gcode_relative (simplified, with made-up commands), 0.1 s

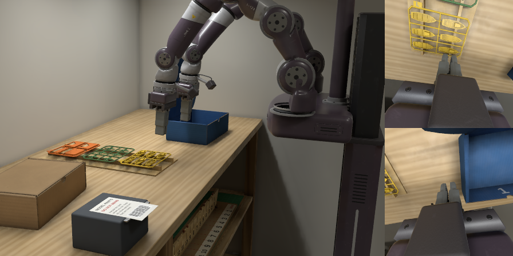R 443 43 108, 9 -3 -100, -4 -100 3, 7. L 450 255 106, 8 2 -100, -3 -100 -2, 7. Base. Camera -65 1528 447, 30 -92 -23, -95 -31 2

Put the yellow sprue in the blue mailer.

T1 G91 G1 X0.0 Y0.0 Z0.0 A0.0 B0.0 C0.0 S8.7
T2 G91 G1 X0.0 Y0.0 Z0.0 A0.0 B0.0 C0.0 S8.4
M100 (base) 0.4 26.5 0.1
